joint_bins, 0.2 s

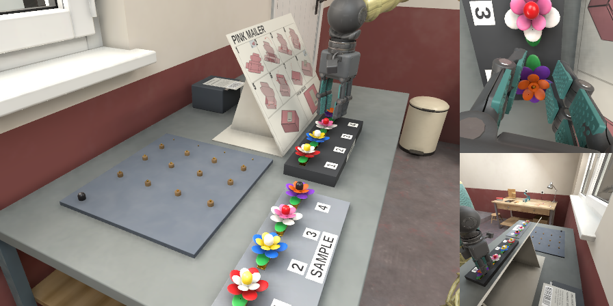R joints 166 75 14 139 -80 -78 -2, 463 -374 68, 0 1 -100, 80 -60 0, 34. Torso joints 525. Base. Camera 594 529 404, 13 -87 -48, -99 -16 1

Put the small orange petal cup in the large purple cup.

124 129 132 128 127 127 128 75 128 128 128 128
